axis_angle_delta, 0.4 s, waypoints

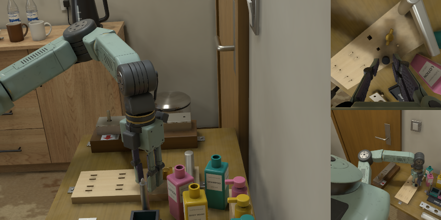R 637 -216 52, 0 0 -100, 66 -75 0, 34. Base. Camera 550 -1076 610, 15 90 -41, 98 -20 -8

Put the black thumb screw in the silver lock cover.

position: 0.0 0.0 -1.1; rotation: 0.61 -0.11 -0.78 0.5; gripper: 1.0
base: 0.0 0.0 0.0
